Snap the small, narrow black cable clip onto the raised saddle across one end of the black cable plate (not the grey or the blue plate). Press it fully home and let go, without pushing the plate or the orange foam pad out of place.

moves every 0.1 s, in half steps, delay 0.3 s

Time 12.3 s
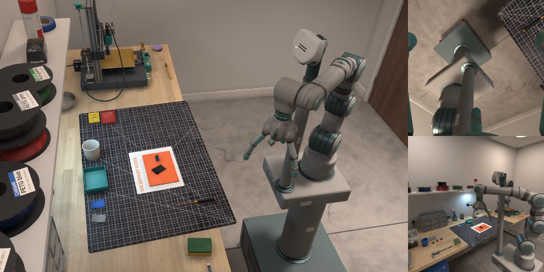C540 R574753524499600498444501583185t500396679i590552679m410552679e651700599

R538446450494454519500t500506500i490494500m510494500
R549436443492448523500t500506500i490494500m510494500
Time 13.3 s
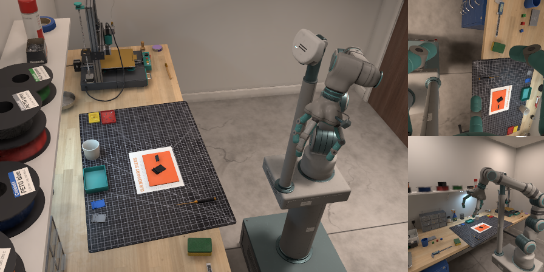C540 R594717497473591468404478519118t500425679i557533679m443533679e649701609

R466382487470486520500t500512500i489494500m510494500
R453382498470490520500t500512500i489494500m511494500
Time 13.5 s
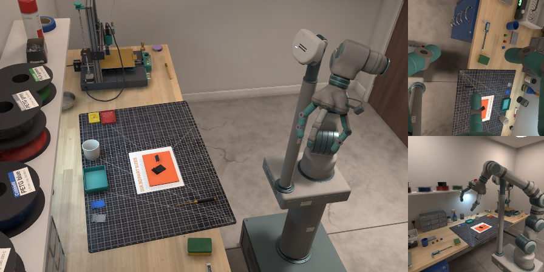C540 R595707493471586459404473510108t500429679i552530679m448530679e648701609

R444388510475494520500t500512500i489494500m511494500
R437392522476500521500t500512500i495497500m505497500
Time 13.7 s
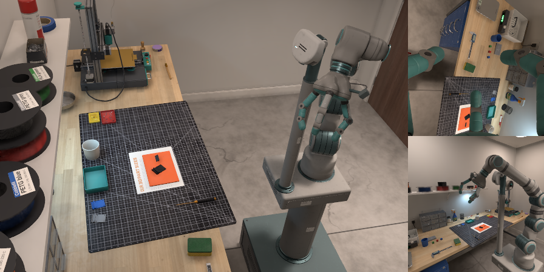C540 R592690490469577445406465504091t500437679i544525679m456525679e648700608

R432400530478502522500t500512500i496498500m504498500
R431404541480504523500t500512500
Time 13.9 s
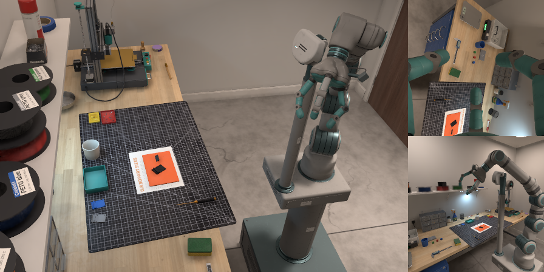C540 R588680490466571438408460504079t500444679i539523679m461523679e649700606

R428412554483508525500t500508497i487492495m514492495
R426420566487510527500t500504500i499500500m501499500
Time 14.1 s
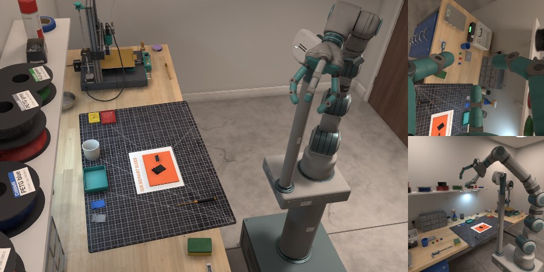C540 R581668492462562432412454508065t500451679i534520679m466520679e649699604

R427434576493512528500
R429446588499516527500
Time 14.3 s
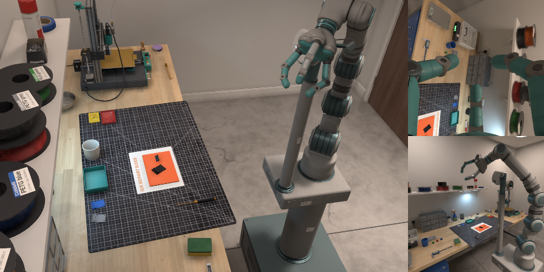C540 R571654497454551427417445513056t500461679i532519679m468519679e650699601

R435462590505516524500i503501501m497502501
R444480583507516520500
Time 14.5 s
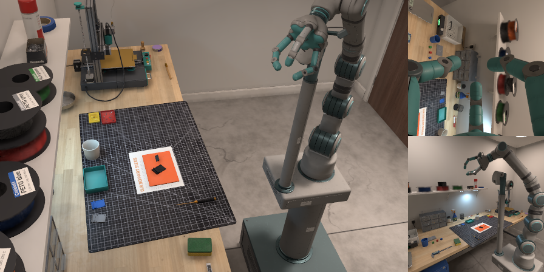C540 R562645505447544427424438519048t500463678i528516678m472516678e651698600

R458490566508514514500
R476496546507510508500
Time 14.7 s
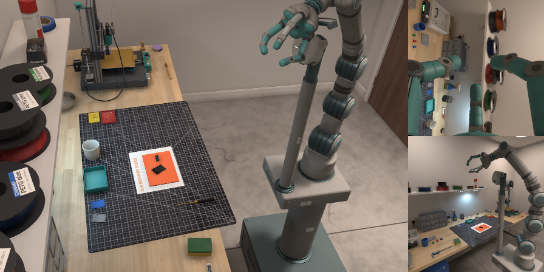C540 R556641513441539430430432522053t500463679i531518679m469518679e652698599

R485502522
R495500509502502501500
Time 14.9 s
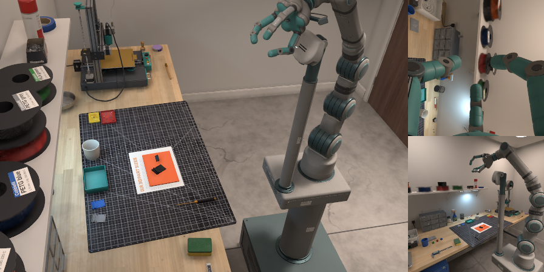C540 R548638524433535435438425524054t500463679i532518679m468518679e653698598

hold
hold
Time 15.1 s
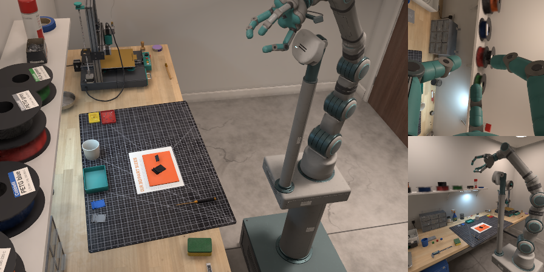C540 R546637528430535437440423524054t500463679i532518679m468519679e653698598

R500500500
R494500510501502503500
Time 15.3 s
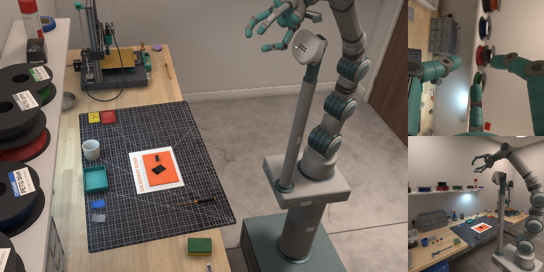C540 R546637529430535438440423523054t500463679i532518679m468519679e653698598

R485502526504506505500
R475506552510510506500
R464512576514512508500
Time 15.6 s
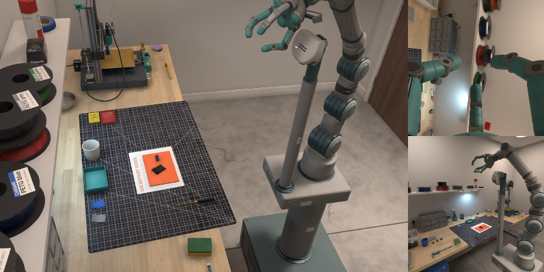C540 R546637529430535438440423523054t500463679i532518679m468519679e653698598

R459518596517516507500
R457524609520518505500
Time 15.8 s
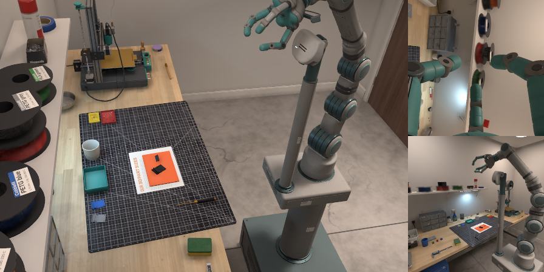C540 R544637532428535440442422524054t500463679i532518679m468519679e654699598

R459530612523518504500
R461536613522518501500
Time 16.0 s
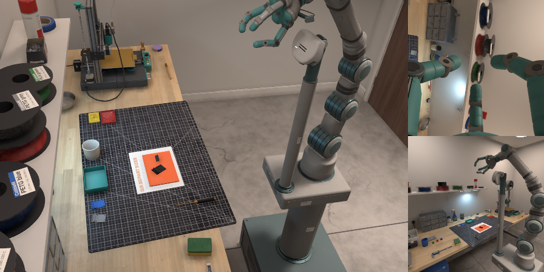C540 R540639540425536445446419522054t500463679i532518679m468519679e655699597

R465542614522518498500
R466548612521518496500
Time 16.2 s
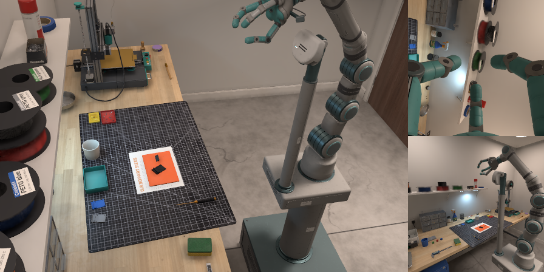C540 R535642553421538452449416519055t500463679i532518679m468519679e657699596

R468552608522516494500
R466560605521514491500
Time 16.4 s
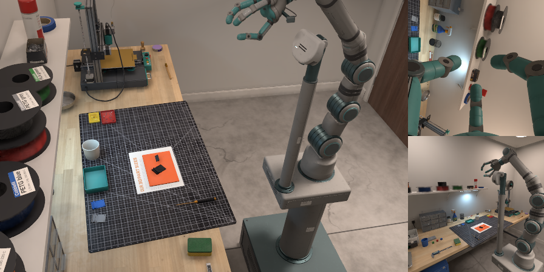C540 R531646565417540461451414515055t500463679i532518679m468519679e657699594

R463566601519510490500
R461572597519508488500
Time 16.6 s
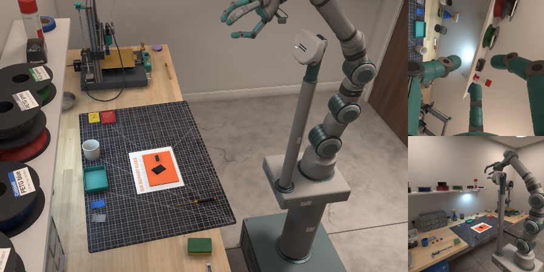C540 R527651578416544469451414511055t500463679i532518679m468519679e658699592

R457580588520504486500
R453586579518502485500
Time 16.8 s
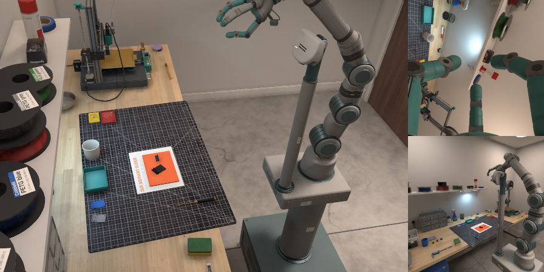C540 R523658590416549476449414507055t500463679i532518679m468519679e656699591

R445592568518498485500
R442596557518494485500
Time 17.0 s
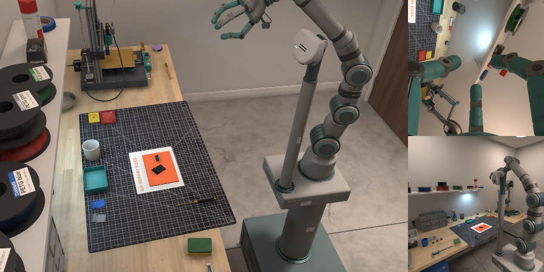C540 R519666601417554482445416502055t500463679i532518679m468519679e653699590

R440602544516490484500
R439604534514488483500
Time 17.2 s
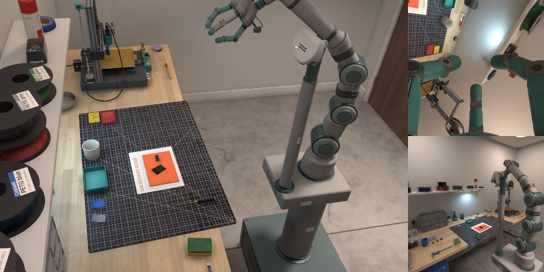C540 R515673609420558485442419498055t500463679i532518679m468519679e649698590

R437608526514486483500
R438608520515484486500
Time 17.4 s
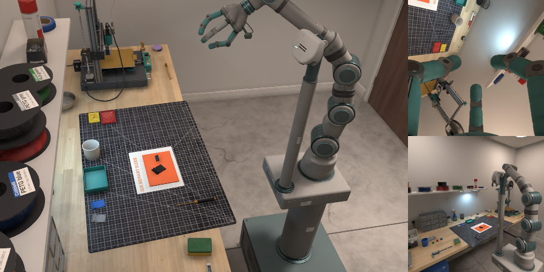C540 R507687617425565488436424490055t500463679i532518679m468519679e643698591

R439610514515482486500
R441610506513482485500
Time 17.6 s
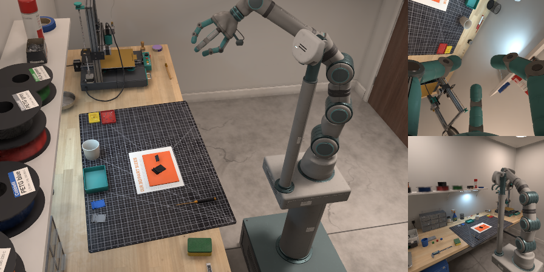C540 R502695620428569488433427484055t500463679i532518679m468519679e637699593

R443612500513480485500
R445614496515478486500
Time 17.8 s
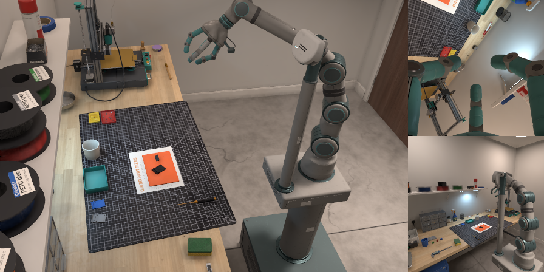C540 R494711624435575488429434474055t500463679i532518679m468519679e630700594

R446616494514478487500
R449614492514478487500
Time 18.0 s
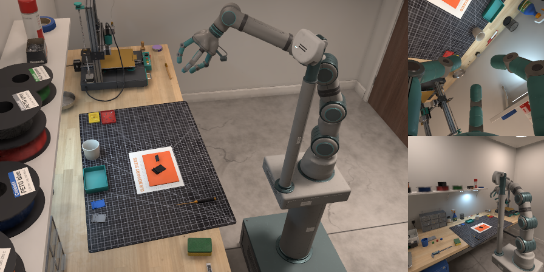C540 R487724624441580487428440465055t500463679i532518679m468519679e623702596

R451614488514476487500
R452618487514474487500
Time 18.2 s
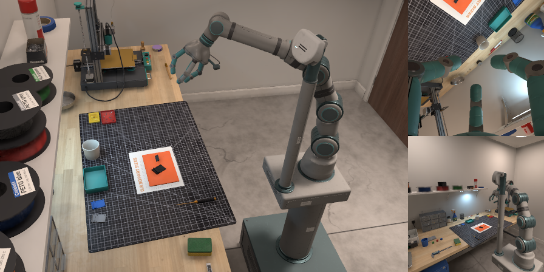C540 R481737624447584487428447456055t500463679i532518679m468519679e616704597

R457620487514474487500
R461618484513472489500
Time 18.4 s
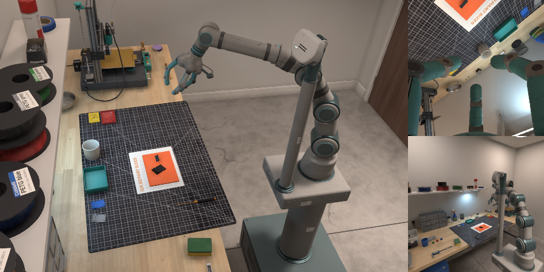C540 R476750623452587487429454447055t500463679i532518679m468519679e609707597

R462618481513472489500
R464620482515472490500
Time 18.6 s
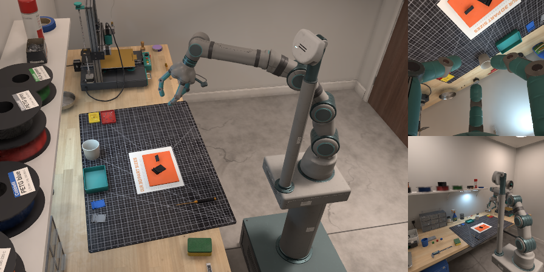C540 R472760622457589487432459440055t500463679i532518679m468519679e601711598

R468618479515470490500
R472616480513470489500
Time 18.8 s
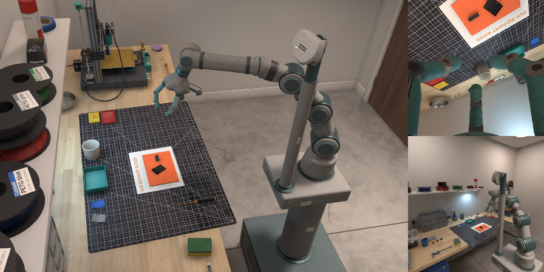C540 R466777620464593488439467428055t500463679i532518679m468519679e594716598

R479610481512472491500
R483598481511474493500
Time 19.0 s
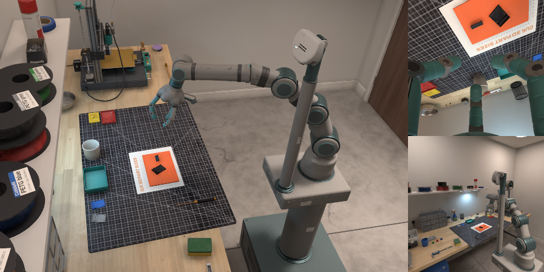C540 R462790618470595490446474420055t500463679i532518679m468519679e587722597

R488582484508478493500
R492570486507482495500
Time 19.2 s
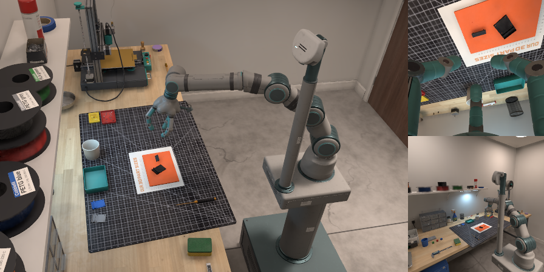C540 R459804616476597491455481413055t500463679i532518679m468519679e580728596

R493556489506486497500
R496542491504490498500
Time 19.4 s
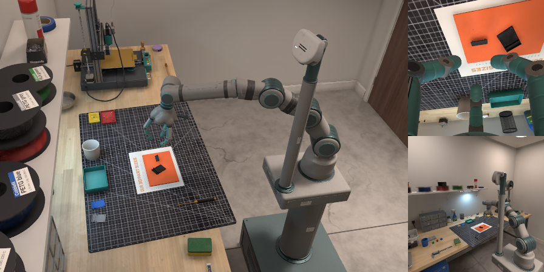C540 R458815614480598493464486408055t500463679i532518679m468519679e576733595

R498528495502492497500
R499516497
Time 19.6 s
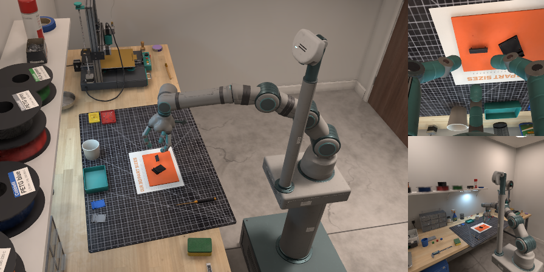C540 R457823612483598495470489405055t500463679i532518679m468519679e573737594

R499508497500498500500
hold
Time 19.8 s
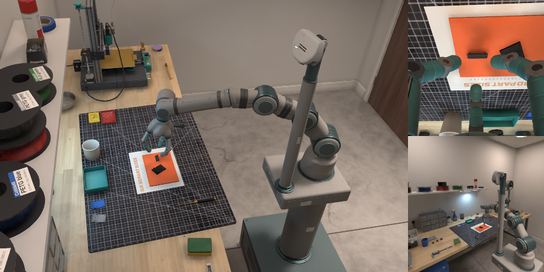C540 R456828611484599495474491404055t500463679i532518679m468519679e571740594

hold
hold
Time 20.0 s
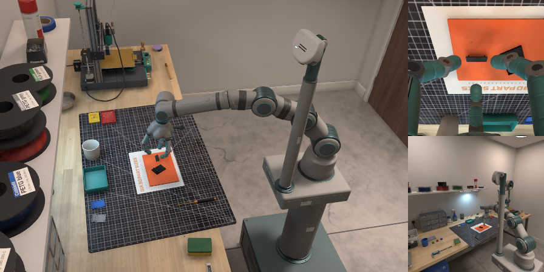C540 R456831611485599496476492403055t500463679i532518679m468519679e570741593

R494504499
R489508496502502501500
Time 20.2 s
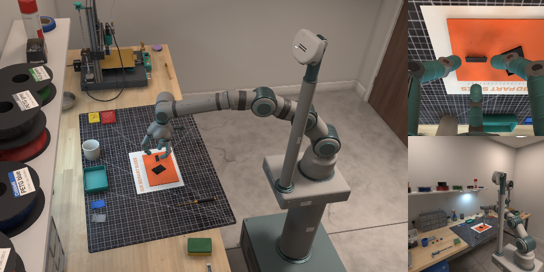C540 R456831611485599495477492403055t500463679i532518679m468519679e570741593

R487514495
R489518496500502500500
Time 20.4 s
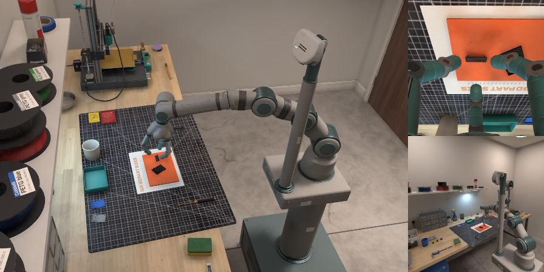C540 R456831611485599495477492403055t500463679i532518679m468519679e570741593

R494520499
R498518499
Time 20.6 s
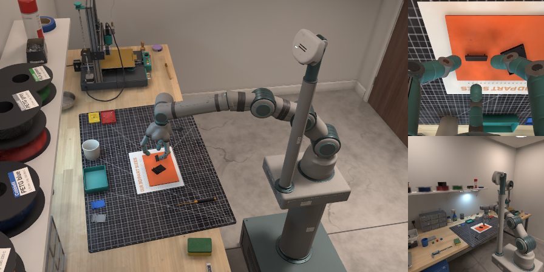C540 R454832610485599496476493403055t500463679i532518679m468519679e569743593

R500514500
R500512500
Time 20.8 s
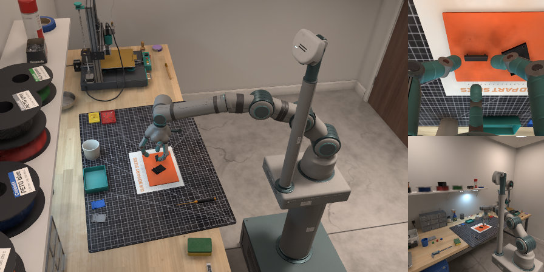C540 R453834610485599496475492403055t500463679i532518679m468519679e568745593

R500508500
hold
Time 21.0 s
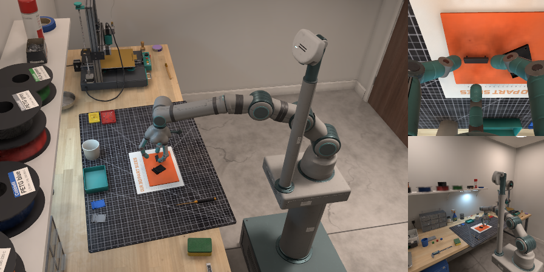C540 R453836610485599496475492403055t500463679i532518679m468519679e567746593

hold
hold
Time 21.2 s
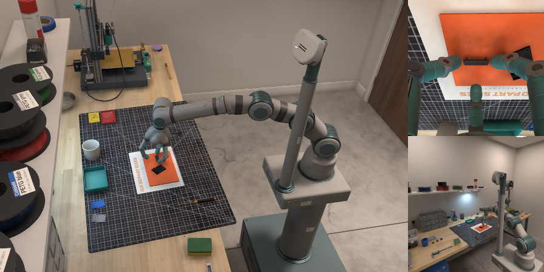C540 R453837610485599496475492403055t500463679i532518679m468519679e567746593

Rt500505500i495498500m505497500
hold
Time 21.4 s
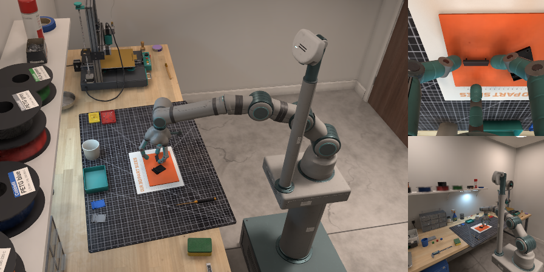C540 R453838610485599496475492403054t500463679i532518679m468519679e567746593

Rt500502500i498499500m502499500
Rt500503499i496497498m504498498
Rt500504498i495496497m504497497
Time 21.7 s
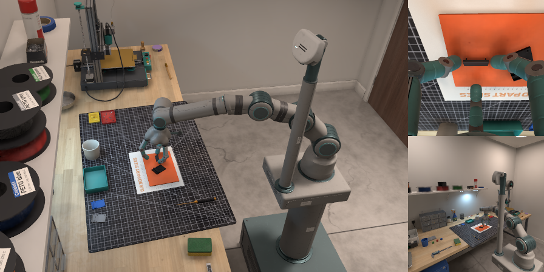C540 R453838610485599496475492403052t500464679i531518679m469518679e567746593

Rt500505498i494496498m505497498
R500500500i496496498
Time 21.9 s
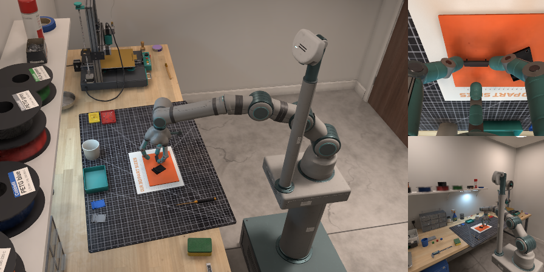C540 R453838610485599496475492403047t500467679i529517679m472516679e567746593

hold
hold
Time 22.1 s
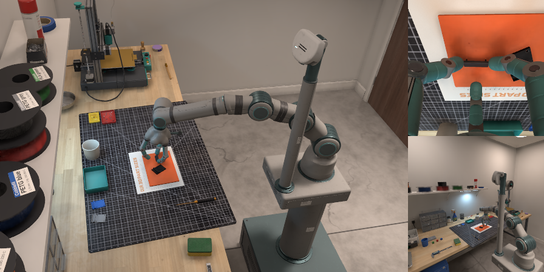C540 R453838610485599496475492403044t500467679i528517678m474515677e567746593

Ri497495499
hold
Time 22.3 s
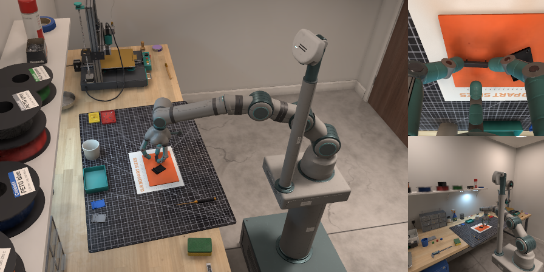C540 R453838610485599496475492403041t500468678i527517678m477513677e567746593

hold
R500496500
